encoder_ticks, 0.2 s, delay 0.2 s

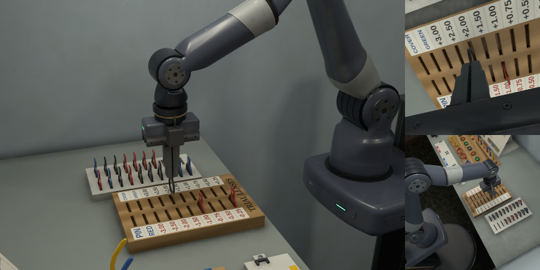R joints 3 37 79 0 64 -88, 548 -26 101, 1 0 -100, -100 9 -1, 2. Torso joints 456. Camera 872 857 609, -37 -83 -41, -91 41 0
2083,2474,2941,2047,2773,1049,2,456

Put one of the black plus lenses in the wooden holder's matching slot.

2083,2485,2950,2049,2751,1049,0,456
